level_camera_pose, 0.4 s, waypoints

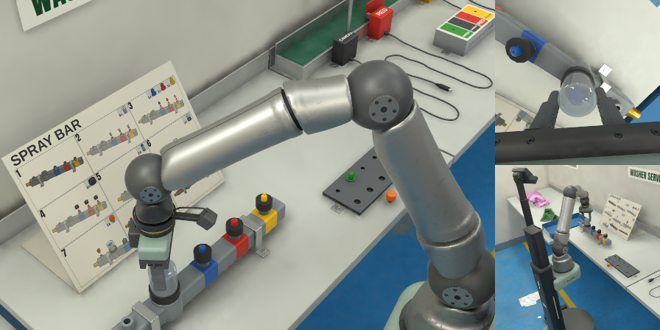R -149 919 751, -1 100 1, -2 1 -100, 49. Base. Camera 1047, 0 67 75, 100 0 0
R463730438499600501498501400049 B500500500

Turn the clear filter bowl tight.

R463730438500600500469500405042
